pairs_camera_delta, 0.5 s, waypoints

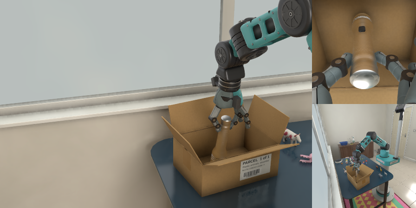R 195 62 1451, -3 87 50, 91 -18 37, 24, tips 0 -20 121, 19 65 122, 0 18 123, -19 65 122. Camera 832, -2 -90 -43

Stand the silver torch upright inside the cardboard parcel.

position x=+0 y=+1 z=+1 rotation rx=-2.3 ry=+0.5 rz=-1.0 grip=-14 thumb thumb_x=+0 thumb_y=+4 thumb_z=-1 index index_x=+0 index_y=+3 index_z=-1 middle middle_x=+0 middle_y=-7 middle_z=-2 ring ring_x=+0 ring_y=+3 ring_z=-1
